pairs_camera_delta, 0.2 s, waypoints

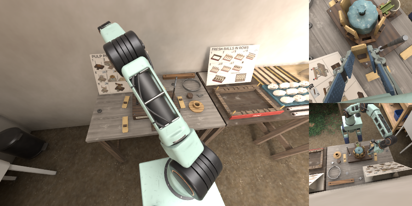R -112 -156 711, 40 67 62, -24 73 -64, 35. Base. Camera 668, 0 -63 -78

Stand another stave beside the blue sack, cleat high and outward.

position x=+17 y=+13 z=-24 rotation rx=-2.5 ry=+12.4 rz=-9.4 grip=-8
